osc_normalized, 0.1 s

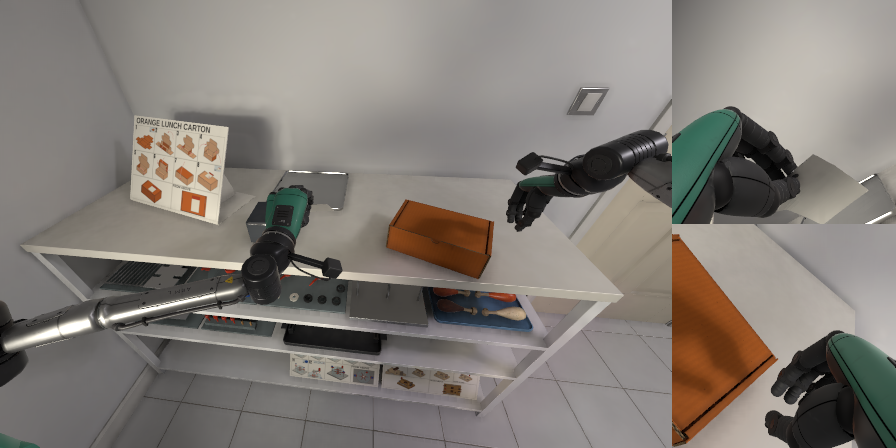R 607 -317 1044, 1 0 -100, 100 -1 1, 13, tips 15 33 124, 21 61 125, 4 62 125, -13 62 122, -28 64 109. L 561 148 1077, 86 0 -50, -50 -2 -86, 0, tips 15 -42 124, 21 -54 125, 4 -53 126, -12 -49 121, -28 -51 109. Base. Head 9 33. Camera 119 13 1370, 79 12 -60, 15 -99 -1

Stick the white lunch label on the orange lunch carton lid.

[0.000, 0.000, 0.000, 0.000, 0.000, 0.000, 0.72, 0.000, 0.000, 0.000, 0.000, 0.000, 0.000, 0.000, 0.000, 0.000, 0.000, 0.000, 0.000, 0.000, 0.000, 0.000, 0.026, -0.134, -0.005, -0.006, -0.031, -0.048, 1.00, 0.000, 0.000, 0.000, 0.000, 0.000, 0.000, 0.000, 0.000, 0.000, 0.000, 0.000, 0.000, 0.000, 0.000, 0.000, 0.000, 0.000, 0.000, 0.000, 0.000]
